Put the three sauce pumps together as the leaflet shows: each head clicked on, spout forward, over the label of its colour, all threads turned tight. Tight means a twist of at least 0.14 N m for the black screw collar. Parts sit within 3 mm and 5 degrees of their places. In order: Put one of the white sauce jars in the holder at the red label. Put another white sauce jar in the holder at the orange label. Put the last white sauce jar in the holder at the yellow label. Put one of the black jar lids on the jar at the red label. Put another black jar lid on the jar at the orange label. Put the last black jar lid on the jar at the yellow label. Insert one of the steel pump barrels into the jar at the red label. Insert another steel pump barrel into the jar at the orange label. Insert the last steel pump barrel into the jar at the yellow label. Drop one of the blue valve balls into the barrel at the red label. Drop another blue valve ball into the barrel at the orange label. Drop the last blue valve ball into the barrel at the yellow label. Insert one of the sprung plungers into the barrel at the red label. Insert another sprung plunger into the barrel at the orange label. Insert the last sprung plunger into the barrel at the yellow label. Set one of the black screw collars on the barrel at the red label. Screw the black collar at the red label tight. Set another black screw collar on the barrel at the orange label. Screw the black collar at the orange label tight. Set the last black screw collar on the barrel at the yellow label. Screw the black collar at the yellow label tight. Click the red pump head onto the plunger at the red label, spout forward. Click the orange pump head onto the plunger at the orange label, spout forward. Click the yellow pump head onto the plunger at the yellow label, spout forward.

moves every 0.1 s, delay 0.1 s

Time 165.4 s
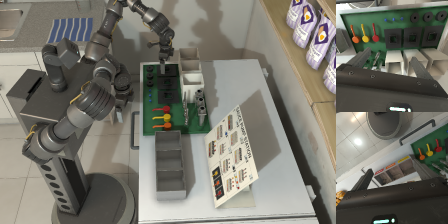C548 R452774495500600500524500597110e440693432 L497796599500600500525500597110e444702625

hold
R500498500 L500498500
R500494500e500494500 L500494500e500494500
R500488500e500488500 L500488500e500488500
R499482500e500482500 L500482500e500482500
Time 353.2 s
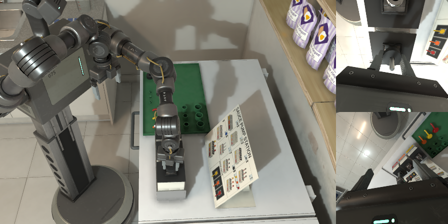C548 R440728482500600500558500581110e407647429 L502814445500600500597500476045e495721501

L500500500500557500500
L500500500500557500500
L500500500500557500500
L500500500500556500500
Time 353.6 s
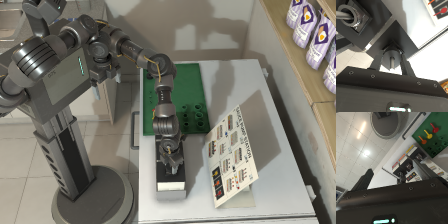C548 R440728482500600500558500581110e407647429 L502814445500600500549500413045e494716499

L500500500500556500500e499493498
L500500500500556500500e498497499
L500500500500557499500e501501501
L500500500500557499500e501502501
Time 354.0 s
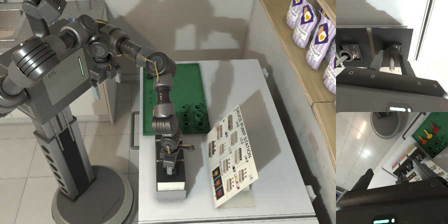C548 R440728482500600500558500581110e407647429 L502814445500600500472500404045e493712499

L500500500500557500500e500502501
L500500500500556500500e499499500
L500500500500557500500e499500500
L500500499500557499500e500499499
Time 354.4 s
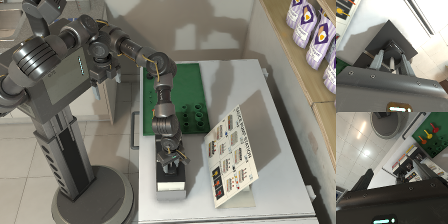C548 R440728482500600500558500581110e407647429 L502814445500600500411500455045e493713499

L499500500500557500500e501500500
L499500500500557500500e501500500
L500500500500557500500e501500500
L500500500500557500500e498499499
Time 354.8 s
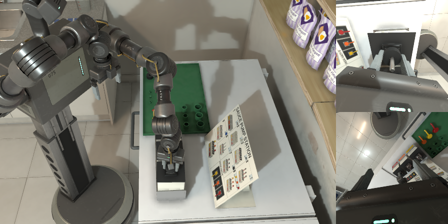C548 R440728482500600500558500581110e407647429 L502814445500600500406500534045e493713499

L500500500500557500500e500499499
L500500500500556500500
L500500500500556500500
L499500500500556499500
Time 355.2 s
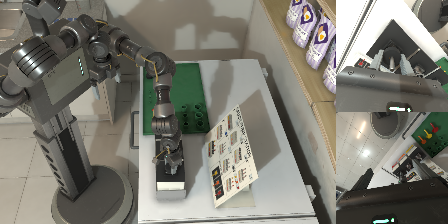C548 R440728482500600500558500581110e407647429 L502814445499600500459500591045e493712498

L499500500500549500500
L500500500500528500500
L500500500
hold
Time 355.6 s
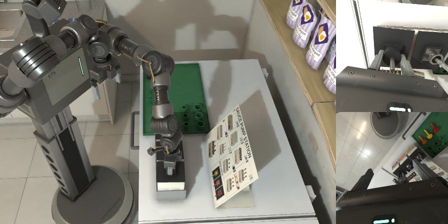C548 R440728482500600500558500581110e407647429 L502814445500600500513500599045e490708496

hold
L500500500500500500510
L500500500500500500509
hold
hold
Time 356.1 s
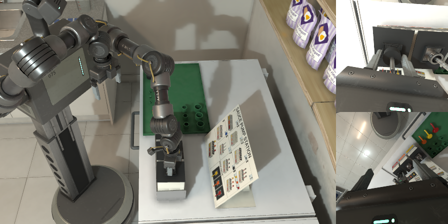C548 R440728482500600500558500581110e407647429 L502814445500600500513500599055e490708496

L500500500500491500500
L500500500500471500500
L500500500500453500500
L500500501500445500500
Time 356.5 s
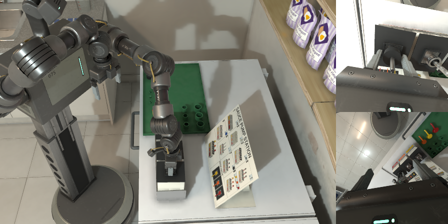C548 R440728482500600500558500581110e407647429 L502814445499600500496500600054e491709496

L500500500500445500500
L500500500500445500500
L500500500500444499500
L500500500500444499500
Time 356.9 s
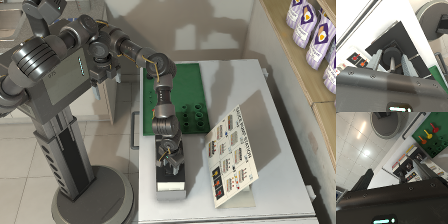C548 R440728482500600500558500581110e407647429 L502814445499600500427500568054e493714499

L500500500500444500500
L500500500499444500500
L499500500500444500500
L500500500500444500500e500508502
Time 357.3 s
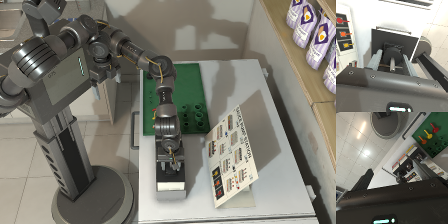C548 R440728482500600500558500581110e407647429 L502814445500600500400500494054e495720501

L500500500500445500500
L500499500500445500500e500501500
L499500501500444500500e500497500
L500500500500444500500e499496500
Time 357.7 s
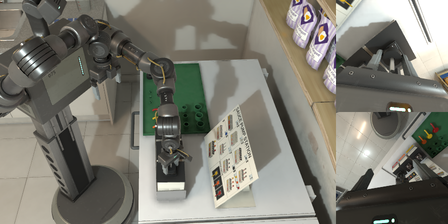C548 R440728482500600500558500581110e407647429 L502814445500600500434500425054e495723501

L500500500500444500500
L500499500500444500500e500502499
L500500500500444500500e499497499
L500500500500444500500e499496500
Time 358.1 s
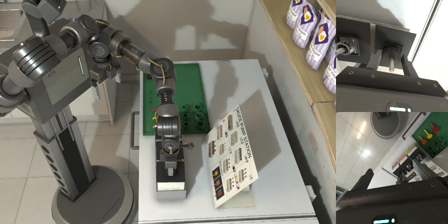C548 R440728482500600500558500581110e407647429 L502814445500600500509500400054e495723501

L499500500500444500500e500500498
L499500500500444500500e500501498
L500499500500444500500e500501499
L500499500500444500500e499499500
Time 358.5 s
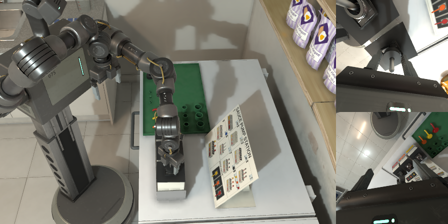C548 R440728482500600500558500581110e407647429 L502814445500600500578500437054e495722501

L500500501500453500500
L500500500500473500500e500500499
hold
L499500500500499500500
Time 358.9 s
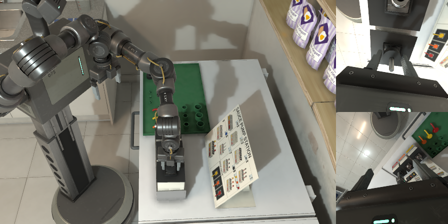C548 R440728482500600500558500581110e407647429 L502814445500600500600500495054e495722501

L500499500500500500486
hold
hold
hold
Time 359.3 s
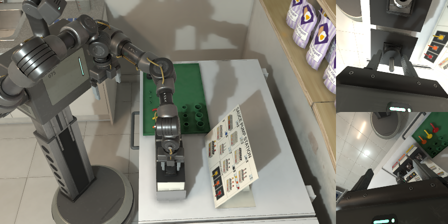C548 R440728482500600500558500581110e407647429 L502814445500600501600500496048e495722501

hold
hold
L500500500500509500494
L500500500500529500500
